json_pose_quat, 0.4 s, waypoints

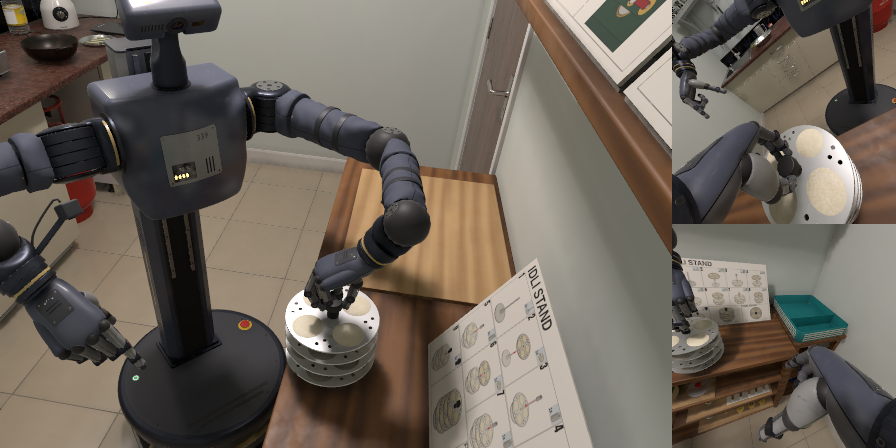R 483 -286 1021, -4 45 -89, 100 8 0, 64, tips 17 -7 125, 15 99 126, 6 44 74, -10 40 66, -21 37 55. L 553 58 966, 0 0 -100, 64 77 0, 25, tips 14 -26 124, 24 -66 125, 6 -66 125, -10 -43 56, -22 -42 51. Base. Camera 1060 -374 1617, -62 52 -58, 61 79 5
{"right": {"position": [0.483, -0.286, 1.021], "rotation": [0.172, -0.658, -0.716, -0.158], "gripper": 0.064, "thumb": [0.017, -0.007, 0.125], "index": [0.015, 0.099, 0.126], "middle": [0.006, 0.044, 0.074], "ring": [-0.010, 0.040, 0.066], "little": [-0.021, 0.037, 0.055]}, "left": {"position": [0.553, 0.058, 0.966], "rotation": [0.001, -0.341, -0.940, 0.002], "gripper": 0.025, "thumb": [0.014, -0.026, 0.124], "index": [0.024, -0.066, 0.125], "middle": [0.006, -0.066, 0.125], "ring": [-0.010, -0.043, 0.056], "little": [-0.022, -0.042, 0.051]}, "base": [0.000, 0.000, 0.000]}

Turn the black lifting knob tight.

{"right": {"position": [0.483, -0.287, 1.021], "gripper": 0.063, "middle": [0.006, 0.044, 0.075], "little": [-0.021, 0.037, 0.054]}, "left": {"position": [0.554, 0.058, 0.966], "rotation": [-0.001, -0.075, -0.997, -0.003], "gripper": 0.028, "thumb": [0.014, -0.024, 0.124], "index": [0.024, -0.068, 0.125], "middle": [0.006, -0.068, 0.126], "ring": [-0.011, -0.043, 0.056]}}
